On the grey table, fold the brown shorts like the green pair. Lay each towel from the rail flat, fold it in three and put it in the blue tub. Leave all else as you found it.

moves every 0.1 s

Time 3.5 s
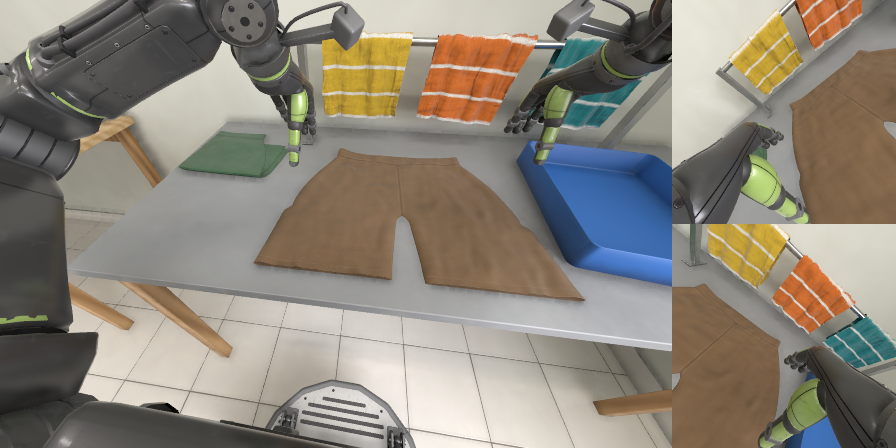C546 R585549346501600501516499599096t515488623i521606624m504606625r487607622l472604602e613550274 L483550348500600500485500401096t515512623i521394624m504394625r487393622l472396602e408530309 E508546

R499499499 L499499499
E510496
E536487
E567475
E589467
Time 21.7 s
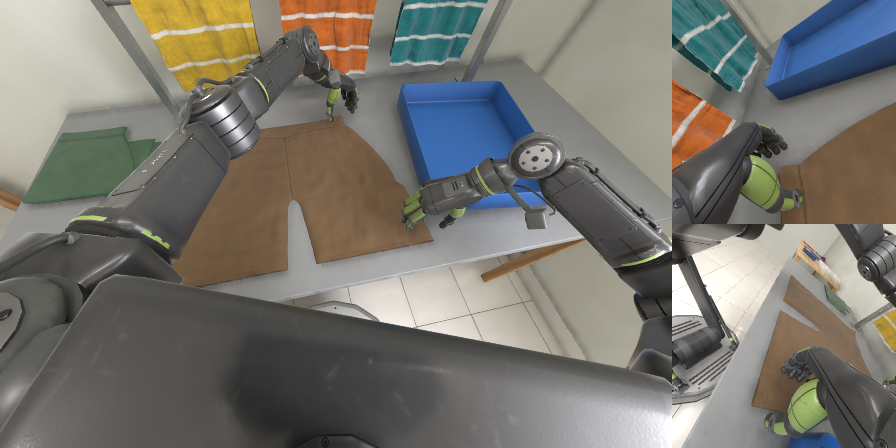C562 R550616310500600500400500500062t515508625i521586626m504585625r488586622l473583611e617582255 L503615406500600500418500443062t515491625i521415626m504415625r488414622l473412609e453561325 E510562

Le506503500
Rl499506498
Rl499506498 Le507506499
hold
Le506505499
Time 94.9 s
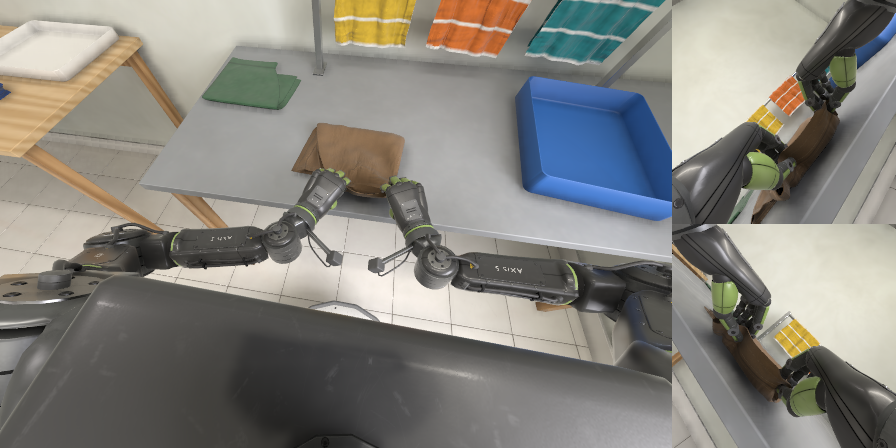C562 R532617332501568574471430565000t517550620i526558626m504558626r488551621l473553610e612587261 L500617338525568569449570449000t525450621i523436628m505451623r487451622l472449609e399601287 E510562

R500502494503500500500e500501499 L498502494504501499500
R499501495503499500500 L498502494503501499500
R500502495503499500500 L499502495502500499500
R500501496 L499501496502500499500
hold
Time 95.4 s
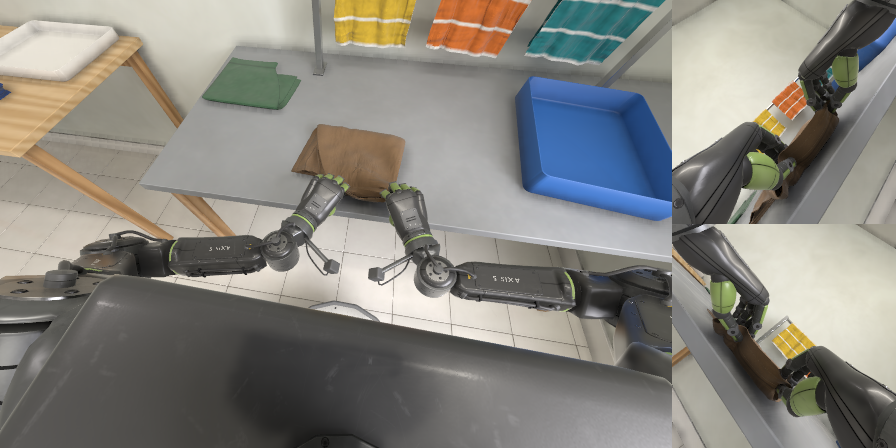C562 R532618329501564577470427561000t516550620i526558626m504558626r488551621l473553610e612588260 L500619335528564572450573454000t525450621i523436628m505450623r487451622l472449609e397602284 E510562

hold
hold
Rt502519490i494482492m500490495r500502501l499501500 Lt495480488i496526489m499503498r500498500l500499500
Rt500502498i495492496m500497497r499507501l500505500 Lt493497497i497515494m499495500r500492500l499494500
Rt499484504i496503499m500505499r500508499l500509500 Lt492515503i500504497m499487502r500486501l500488500
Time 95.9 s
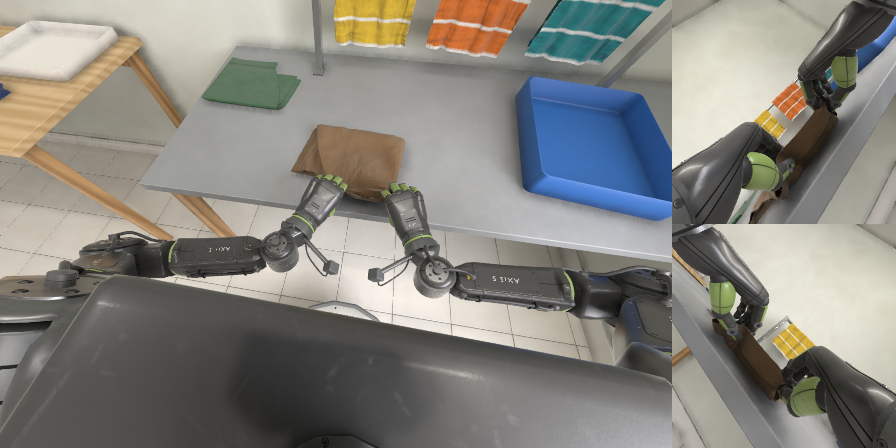C562 R532619329500564577470427561000t514549620i523559625m503559626r487555622l472556610e612588260 L500619335528564572450573454000t523451620i518435627m504449622r487446622l472445609e397602283 E510562

R501499499t500479505i498506500m501506500r500512500l500511500 Lt493521504i504500498m500485503r501490500l500486500
Rt501478505i498507500m501506500r500509500l500509500 Lt491522504i502499499m500486503r500491500l501492500
Rt501488502i499506501 Lt494516502i501497500m500494501l500495500
Rt500497500i499504500m500501500 Lt498504500i500499500m500499500r500497500l500498500
Ri500502500 Lt501498500
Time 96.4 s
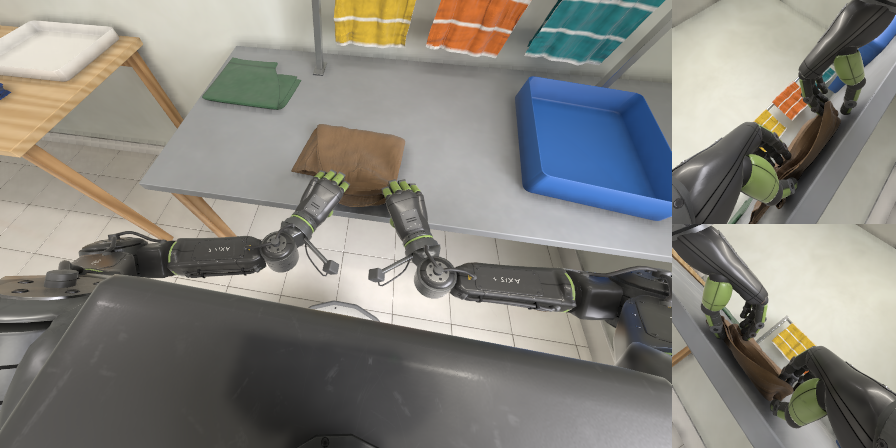C562 R532618329501564577470427561023t515528625i520566625m504566626r487565622l473567610e612588260 L500619335528564572450573454025t514475625i521435625m504434625r487435622l472433609e397602283 E510562

L500499499
R499499498t500501500 L500499498t501497500
Ri501500500 L500499498
R500499498i501499500 L500499498
R500499498i500498500 L500499498
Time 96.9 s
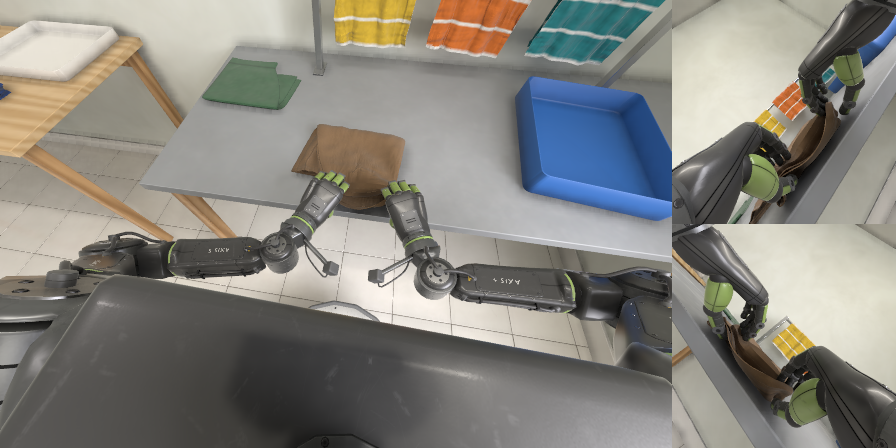C562 R532618328501564577470427561022t515529624i521566625m504565626r487565622l473567610e612589260 L500619334528564572450573454021t515471625i521435625m504435625r488435622l472433609e397603283 E510562

hold
L500499499
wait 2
R499499492499500500500i500501500l500501500 L498499492499500500500t500501500r500499500l500499500e497497501
R499498484497499500500t500499500m500501500r500501500l500502500 L495498485497501501500i500499500m500499500
R500498477495499500500 L492498479496501502500
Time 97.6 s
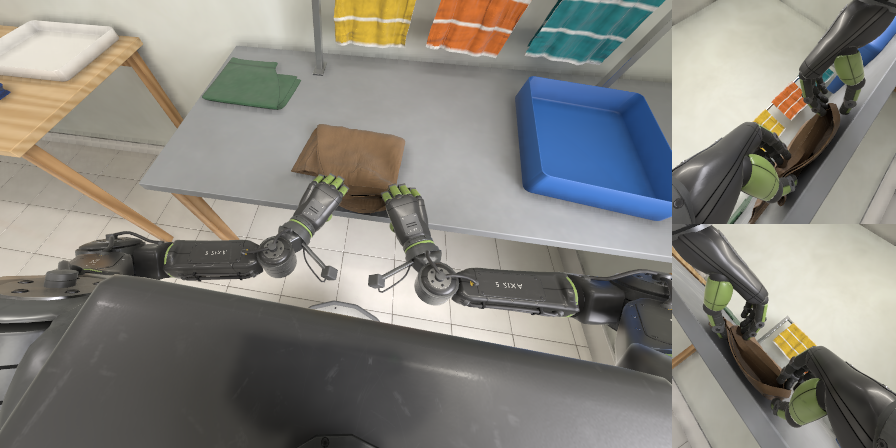C562 R531618325500566575470428563021t515529624i521565625m504565626r487566622l472568610e613589258 L499618331528566570450572453022t515472625i521435625m504435625r488434622l472432609e396601283 E510562

R502497475494499500500i500501500r500501500 L490497477494501503500t500501500i500499500r500499500l500499500
R506494481491498500500t500499500r500501500 L488493484492502503500m500499500
R511488490489498500500t500499500i500501500m500501500r500501500l500501500 L486489494490502504500i500499500m500499500r500499500l500499500
R514483496490498500500 L486484501490502503500
R509488498494499500500 L491487502494501502500
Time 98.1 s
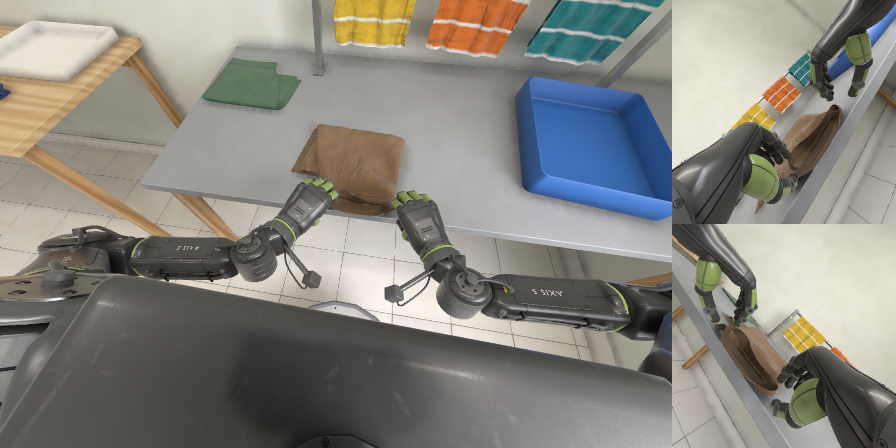C562 R536614316498577564468439573024t515527624i521566625m504567626r487567622l472569610e619581253 L492614324526577558444561444025t515473625i521433625m504433625r488433622l472431609e388593283 E510562

R503495499
hold
hold
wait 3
R500500501
hold
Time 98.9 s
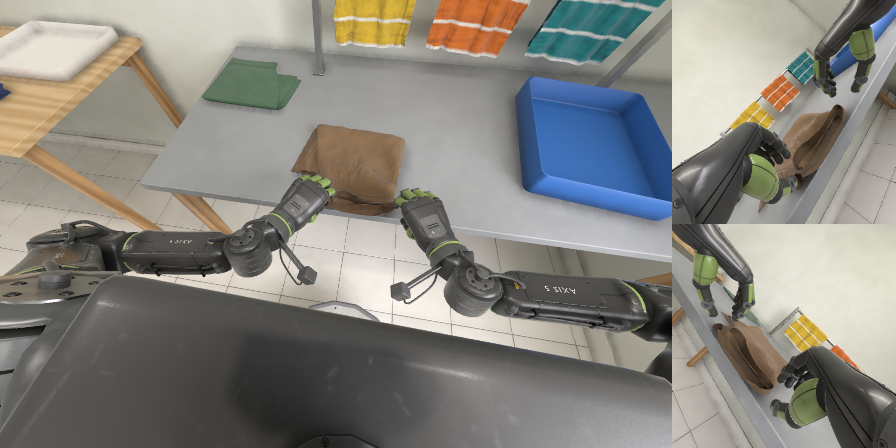C562 R536613316498578562468440574024t515527624i521567625m504567626r487567622l472569610e620580253 L491613324525578557443560443025t515473625i521433625m504433625r488433622l472431609e388592284 E510562

hold
hold
R504497503t500497500i500503500m500503500r500503500l500503500e503493501 L498497504t500503500i500497500m500497500r500497500l500496500
R509495508 L495494510
R514492513501501500500 L491491517501499500500t500503500
R518489516501502499500 L489490522501498500500
